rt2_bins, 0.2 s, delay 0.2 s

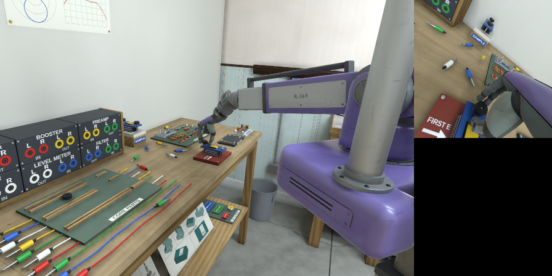R 729 129 68, 0 -1 -100, 86 51 -1, 30, tips 15 26 122, 24 70 123, 6 70 123, -9 31 79, -18 32 70. Base. Camera -312 568 466, 87 -37 -32, -38 -92 5

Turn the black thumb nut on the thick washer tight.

0 128 128 128 128 128 212 172 128 128 128 128 128 128 128 128 128 128 128 128 128 128 128 128 128 128
